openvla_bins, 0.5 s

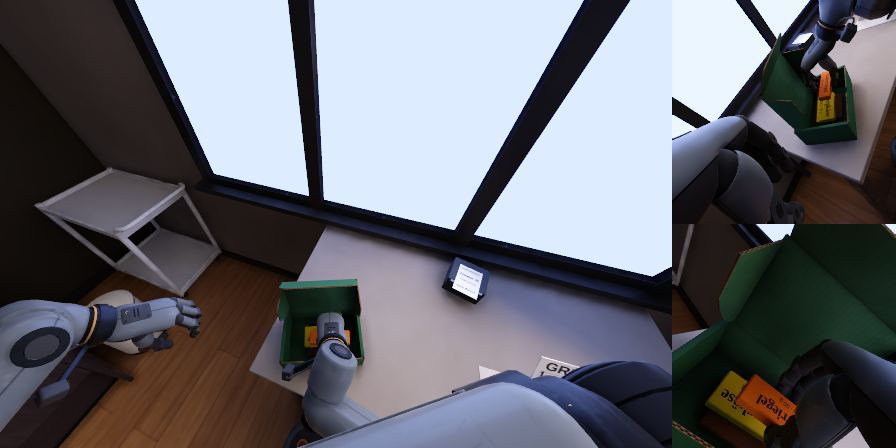R -25 310 615, 0 66 75, -4 -75 66, 30, tips 17 25 123, 26 71 124, 6 71 124, -15 70 121. L -338 244 485, -1 70 72, -79 44 -43, 31, tips 16 -23 123, 26 -70 124, 6 -71 125, -15 -71 121. Base. Head -14 46. Camera 1547, 0 -70 -72

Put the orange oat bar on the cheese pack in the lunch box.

116 143 173 128 127 127 40 128 128 128 128 128 128 128 128 128 128 128 128 128 128 128 128 128 128 82 128 128 128 128 128 128 128 128 128 128 128 128 128 128 128 128 128
